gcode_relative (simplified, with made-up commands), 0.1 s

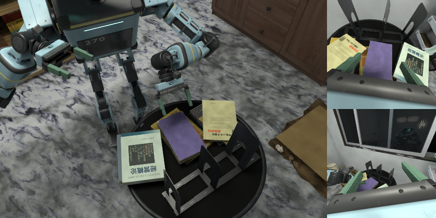R 491 -133 497, 72 68 -13, 69 -68 24, 110. L 548 187 187, 74 4 -67, 5 -100 0, 110. Base. Camera 1188 -82 1100, -57 19 -80, 35 94 -3

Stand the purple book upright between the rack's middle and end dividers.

T1 G91 G1 X-0.6 Y18.1 Z-14.2 A2.4 B2.2 C3.4 S110.0
